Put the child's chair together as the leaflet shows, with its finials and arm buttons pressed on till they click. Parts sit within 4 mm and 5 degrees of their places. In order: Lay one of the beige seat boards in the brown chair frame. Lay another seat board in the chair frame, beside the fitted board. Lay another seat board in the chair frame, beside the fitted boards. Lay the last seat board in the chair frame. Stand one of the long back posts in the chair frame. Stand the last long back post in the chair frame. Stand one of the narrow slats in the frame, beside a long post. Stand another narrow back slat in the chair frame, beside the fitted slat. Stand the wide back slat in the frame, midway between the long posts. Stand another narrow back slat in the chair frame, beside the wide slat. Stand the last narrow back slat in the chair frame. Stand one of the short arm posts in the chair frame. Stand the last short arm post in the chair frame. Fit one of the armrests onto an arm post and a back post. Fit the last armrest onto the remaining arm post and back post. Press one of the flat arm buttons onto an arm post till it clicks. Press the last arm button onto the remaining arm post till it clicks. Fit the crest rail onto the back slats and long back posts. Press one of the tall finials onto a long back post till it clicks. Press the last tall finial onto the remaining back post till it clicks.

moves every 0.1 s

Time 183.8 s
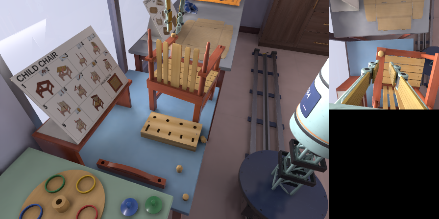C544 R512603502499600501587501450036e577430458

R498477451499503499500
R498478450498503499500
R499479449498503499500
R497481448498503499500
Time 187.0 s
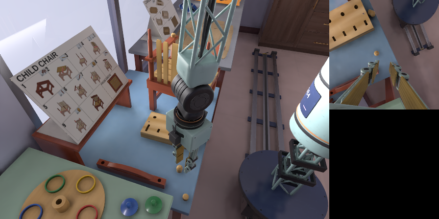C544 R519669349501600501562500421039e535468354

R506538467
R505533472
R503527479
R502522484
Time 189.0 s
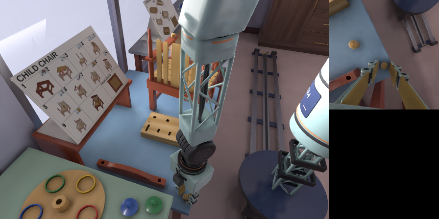C544 R521699334500600500561500421039e528496336

hold
hold
hold
hold
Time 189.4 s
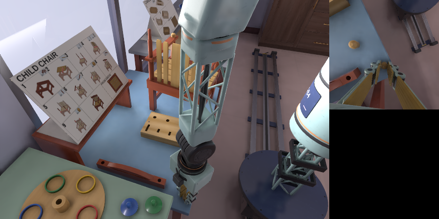C544 R521699334500600500561500421023e528496336

hold
hold
hold
R501493503
R504485507
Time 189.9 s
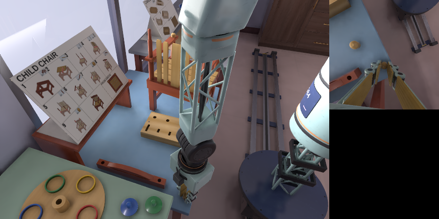C544 R522697335500600500561500421023e528495337

R509477519
R514473530
R518470538
R520469540
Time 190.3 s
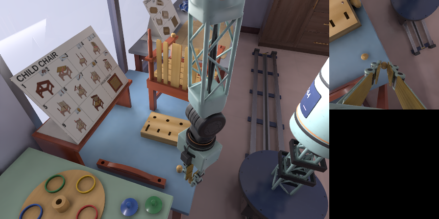C544 R528685348499600499561500421023e529484347

R520469542
R519469542
R519469541
R519468541
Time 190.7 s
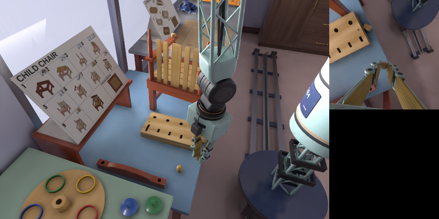C544 R536671365499600499561500421023e531470363

R519467541
R519468541
R519468541
R518467541
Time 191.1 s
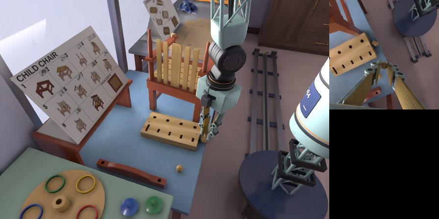C544 R545657383499600499561500421023e536456381

R518466541
R517467541
R517467541
R517467541
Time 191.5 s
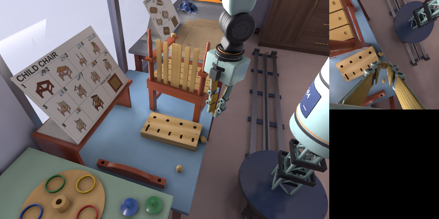C544 R552642400499600499561500421023e547441399

R516467541
R515467542
R515467542
R514468543
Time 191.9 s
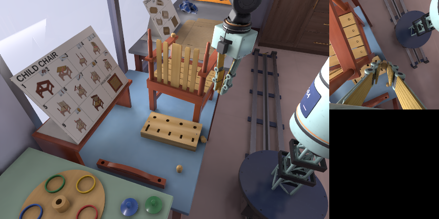C544 R559628418499600499560500420023e563427416

R512470543
R511471545
R510472547
R509473549
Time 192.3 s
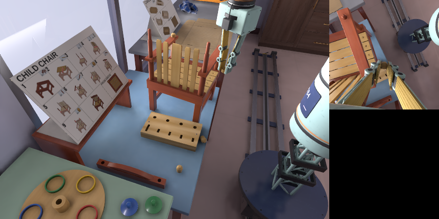C544 R564615437499600499560500420023e581416429

R508476551
R508480552
R507484554
R506488554
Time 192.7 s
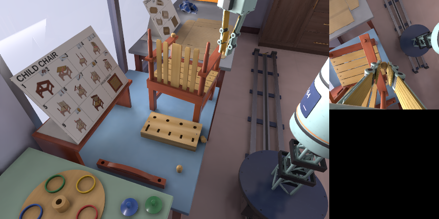C544 R567607460499600498561499421023e596410441

R505492554
R504497553
R503502545
R502505535
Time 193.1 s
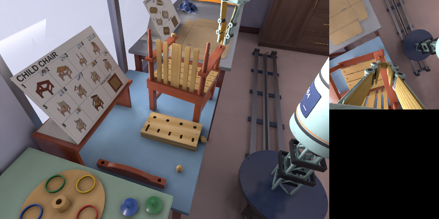C544 R569606480499600498561499421023e602411453

R501508524
R500510515
R500507507
R500502502
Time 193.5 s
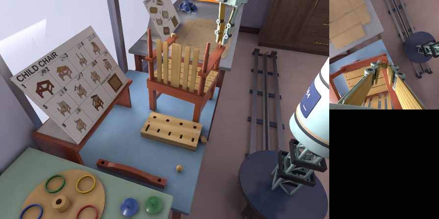C544 R570609485500600500561500421023e601414458

hold
hold
R499504500
R499508500
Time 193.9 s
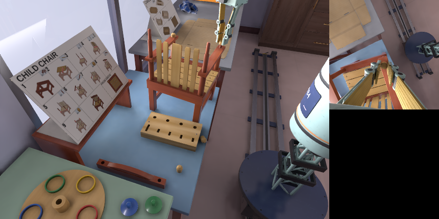C544 R570610485500600500561500421023e600415458

R499510500
R500510500
R500508500
R500507500
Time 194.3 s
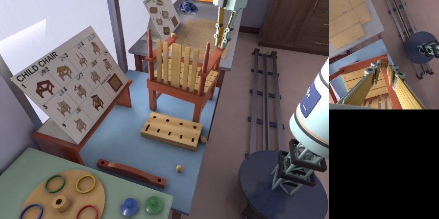C544 R569614485500600500561500421023e597417461

R500506500
R500507500
R500507500
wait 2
R500504500
R500501500
R500498500
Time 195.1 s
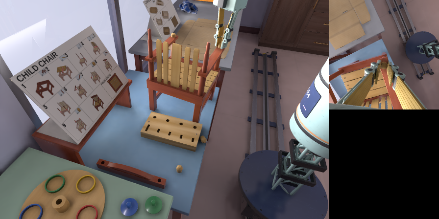C544 R569615485500600500561500421023e597418461

R500495500
hold
hold
R500500500
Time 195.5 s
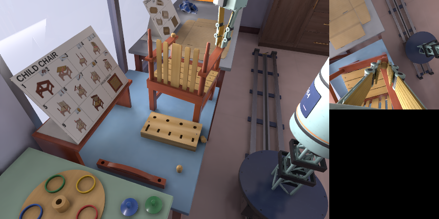C544 R569614485500600500561500421023e598417460

hold
hold
R500502500
R500504500
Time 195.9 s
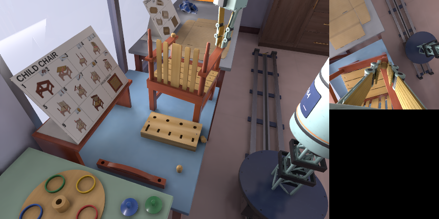C544 R570614485500600500561500421023e597417460

R500504500
R500501500500500500513
hold
hold
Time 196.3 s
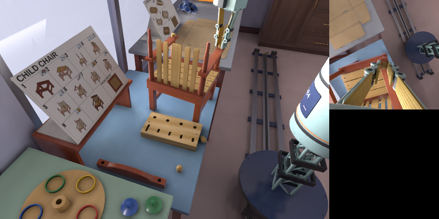C544 R569615485500600500561500421028e597418461

hold
hold
hold
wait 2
R500492499
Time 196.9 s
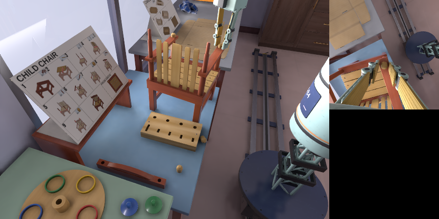C544 R569615485500600500561500421036e597418461

R500484495500501500500
R501480480500503500500
R501483464500506500500
R501490451500508500500
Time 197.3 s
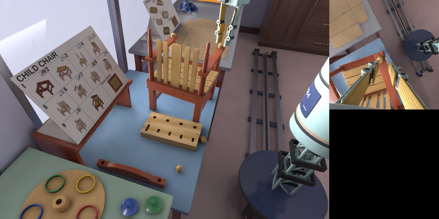C544 R570607477500600501557501418036e601411452

R500496446499509500500
R497503445499510500500
R495506445498510499503
R493509445498510499500
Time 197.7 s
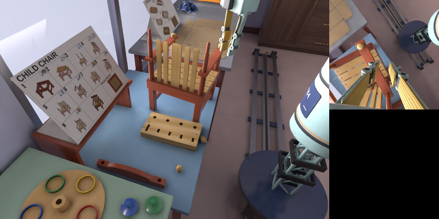C544 R569607453500600502544502410036e596409437

R490511446498510500500
R487513446498511500500
R485515449498513500500
R481517452498513500500
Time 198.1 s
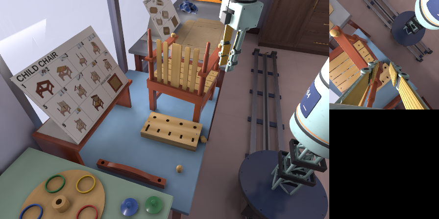C544 R564612433500600502533502406039e584412422

R478519453498512501500
R474521455498512501500
R471522458499512500503
R467521461499511500503
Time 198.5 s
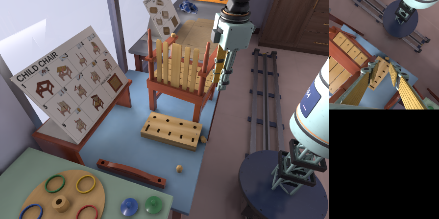C544 R553621411501600501515500401039e570420408

R464521463499510501500
R462524465499510501500
R459524467499510501500
R458525468499509502500
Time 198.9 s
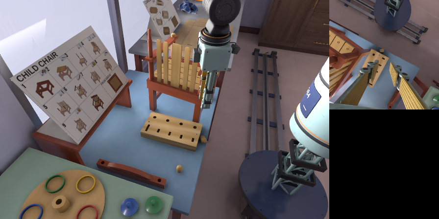C544 R537631396502600501500501400042e557431395

R458526470499507502500
R458527472499507502500
R457527474499507502500
R457527475498506502500
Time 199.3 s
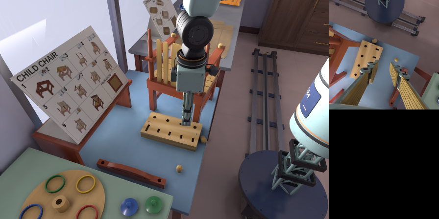C544 R519642384502600501489502401042e546443385

R456528476498506502500
R456528478499506502500
R455528478499505503503
R455529479499505503503
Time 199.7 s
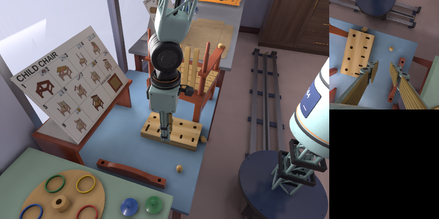C544 R503652376502600501482501402042e536458378

R456530479499505503503
R456530479499504503500
R456530481499504503500
R458529482499504503500
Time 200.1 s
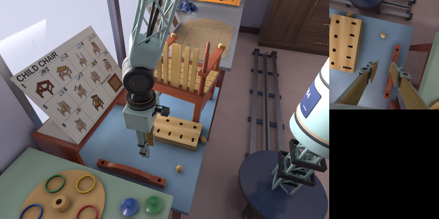C544 R482666366502600501474501403045e527474373

R461529483499504503500
R468524485499503503500
R476520489499502503500
R483515493
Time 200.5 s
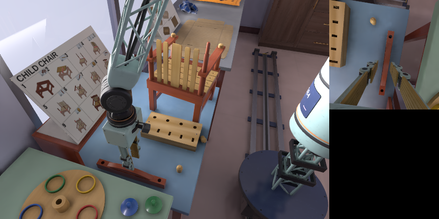C544 R468677359502600500469501405045e521488369

R488512496
R494507498500501502500
hold
hold
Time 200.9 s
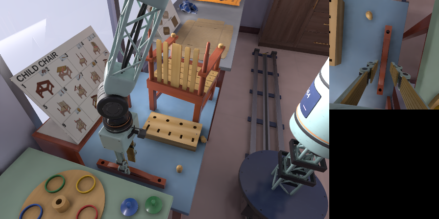C544 R465680358501600500468501405045e520492368

hold
R499507501500499500497
R499515501
R499524501
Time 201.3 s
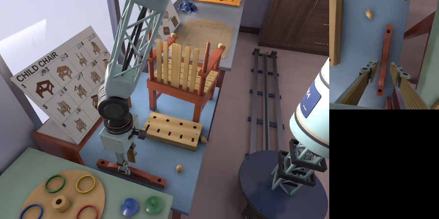C544 R465683358501600500469501405042e519495368

R500527501
R500528500
R500524500
R500518500
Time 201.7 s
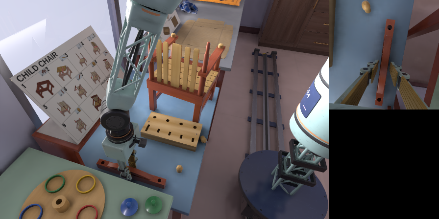C544 R465694358501600501469501405042e516505367

R499512500
R500506500
hold
R500499500499500501500
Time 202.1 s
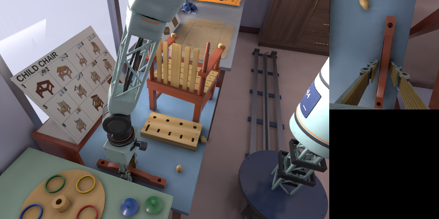C544 R465698358501600500469501405042e515507367

R500500500499500501474
hold
R500500500
hold
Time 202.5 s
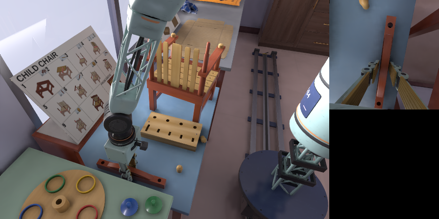C544 R465698358500600500469500405030e515507368

hold
hold
hold
hold
R501492502
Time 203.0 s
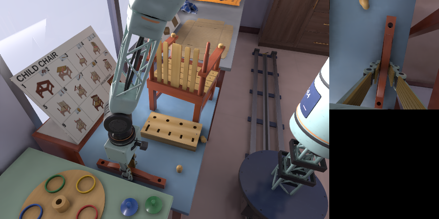C544 R465698358500600500469500405027e515507368

R503484505
R508473513
R513467521
R516460527
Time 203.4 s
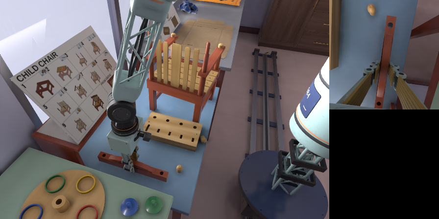C544 R468688363498600499469499405027e518496372

R517458528
R517458529
R517458529
R517458530501501497500
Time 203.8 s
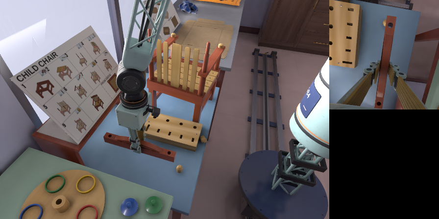C544 R475670376498600499469498405027e524477381

R517458529
R516457528501501498500
R516457528
R517457528
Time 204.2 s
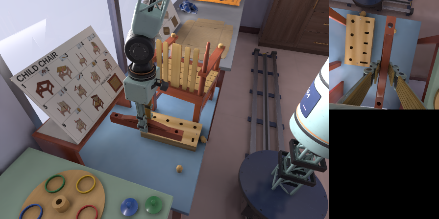C544 R482652388498600499468499405027e533460391

R516457528
R516457528501501498500
R515456528
R515456528501501498500
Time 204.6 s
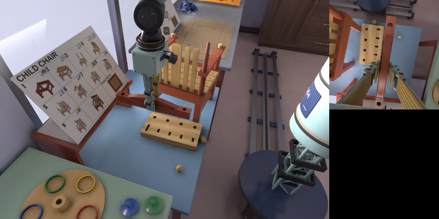C544 R489633400498600500467499406027e545444399

R515456527
R515456527501501498500
R515456527500502499500
R515456527
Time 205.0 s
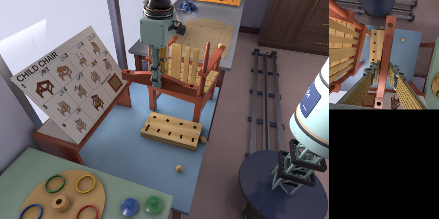C544 R495617410499600500466499406027e559429406

R515456527501501498500
R514455527501502498500
R513456528
R514456529501502499500
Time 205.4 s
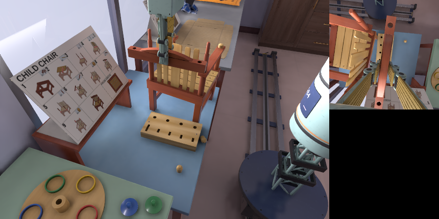C544 R501598422499600499463499407027e574417412

R514457529501503499500
R515459531501504498500
R515464534501504498500
R514476533500504499500
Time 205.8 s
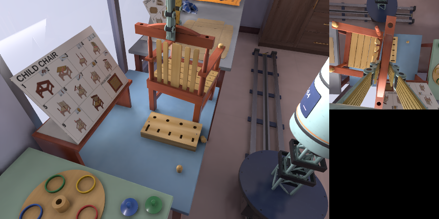C544 R509578437499600500459499409027e588408417

R513490530500504499500
R509502522501503499500
R505508513502503499500
R501506505
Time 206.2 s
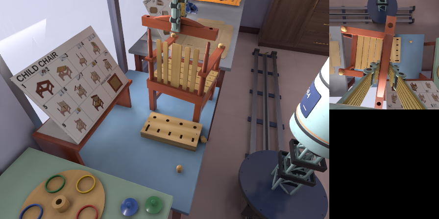C544 R513578447499600499454499411027e591408422

R500502502
hold
hold
R500504499
